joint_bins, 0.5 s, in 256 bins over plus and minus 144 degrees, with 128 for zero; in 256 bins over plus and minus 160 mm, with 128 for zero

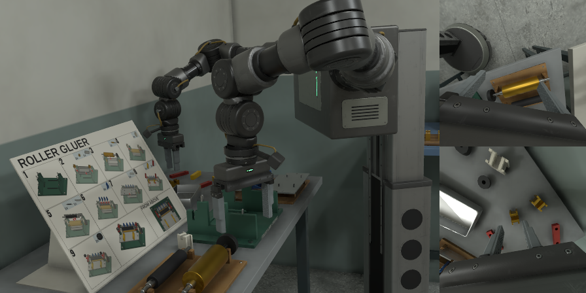R joints 97 48 -120 91 -66 5 -79, 526 -417 80, -1 0 -100, 51 -86 -1, 39. L joints 118 62 -128 129 -72 2 92, 390 401 162, 0 0 -100, 88 48 0, 110. Torso joints 755. Base. Camera 526 1366 527, -9 -97 -21, -99 11 -7

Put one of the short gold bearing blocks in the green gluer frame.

126 128 128 127 129 127 128 91 128 128 128 128 128 128 128 255 128 128 128 128
